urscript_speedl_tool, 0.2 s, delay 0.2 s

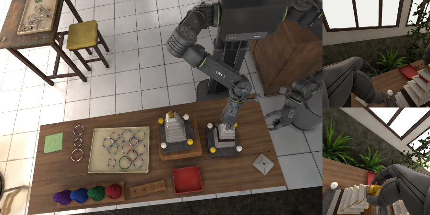R 187 948 336, 1 100 1, -41 1 -91, 24, tips 13 21 105, 20 57 105, 5 57 105, -8 34 55, -18 33 49. L 351 957 331, -64 77 -2, -3 0 100, 29, tips 12 -11 105, 12 -67 106, 6 -37 62, -8 -34 55, -18 -33 50. Base. Camera 2073, -12 90 41, 99 14 0

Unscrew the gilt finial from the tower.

speedl(in_tool([0.005, -0.001, -0.005, -0.02, 0.00, 0.68]), a=5) # right
rq_move(239) # right
set_thumb([0.004, 0.054, -0.014]) # right
set_index([-0.005, -0.022, -0.009]) # right
set_middle([0.000, -0.022, -0.010]) # right
set_ring([0.000, 0.000, -0.010]) # right
set_little([-0.001, 0.000, -0.011]) # right
speedl(in_tool([-0.002, 0.000, -0.002, 0.00, 0.00, 0.00]), a=5) # left
rq_move(164) # left
set_thumb([0.000, 0.000, 0.000]) # left
set_index([0.000, 0.000, 0.000]) # left
set_middle([0.000, 0.000, 0.000]) # left
set_ring([0.000, 0.000, 0.000]) # left
set_little([0.000, 0.000, 0.000]) # left
set_base([0.000, 0.000, 0.00])
